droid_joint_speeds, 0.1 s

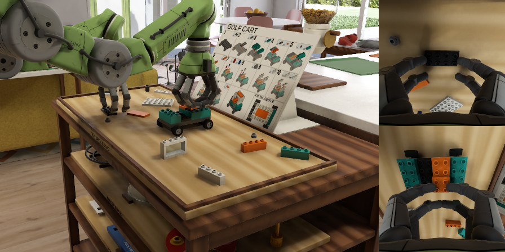R joints -14 17 35 63 116 152 130, 563 -73 85, 0 0 -100, 100 1 0, 16, tips 19 -17 132, 18 15 131, -18 6 130, -18 -6 130. L joints 0 -25 60 75 126 141 33, 437 197 26, 0 0 -100, 5 100 0, 54, tips 18 35 135, 18 -35 135, -18 -35 135, -18 36 135. Torso joints 754. Base. Camera -14 -950 404, 50 80 -34, 85 -53 1

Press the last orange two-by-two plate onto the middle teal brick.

[-0.01, 0.01, -0.01, 0.00, 0.00, 0.00, 0.01, 0.99, 0.000, 0.000, 0.000, 0.000, 0.000, 0.000, 0.000, 0.000, 0.000, 0.000, 0.000, 0.000, 0.00, 0.00, 0.00, 0.00, 0.00, 0.00, 0.00, 0.57, 0.000, 0.000, 0.000, 0.000, 0.000, 0.000, 0.000, 0.000, 0.000, 0.000, 0.000, 0.000, 0.000, 0.000, 0.000, 0.00]
